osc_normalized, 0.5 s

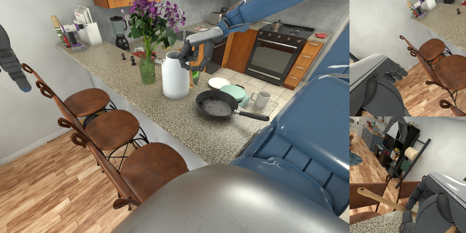R 505 -556 251, 2 34 -94, 71 65 26, 0, tips 25 55 154, 26 81 156, 9 64 89, -14 61 79, -31 59 72. L 695 -34 366, 0 0 -100, -100 0 0, 136, tips 21 15 175, 30 -149 177, 6 -149 178, -18 -150 173, -40 -147 146. Camera 115 -63 572, 51 -52 -69, -71 -70 0

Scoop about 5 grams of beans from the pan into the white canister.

[0.450, 0.028, -0.019, 0.028, 0.026, -0.139, 1.00, 0.000, 0.000, 0.000, 0.000, 0.000, 0.000, 0.000, 0.000, 0.000, 0.000, 0.000, 0.000, 0.000, 0.000, 0.000, 0.000, 0.000, 0.000, 0.000, 0.000, 0.000, -1.00, 0.000, 0.000, 0.000, 0.000, 0.000, 0.000, 0.000, 0.000, 0.000, 0.000, 0.000, 0.000, 0.000, 0.000, 0.000]
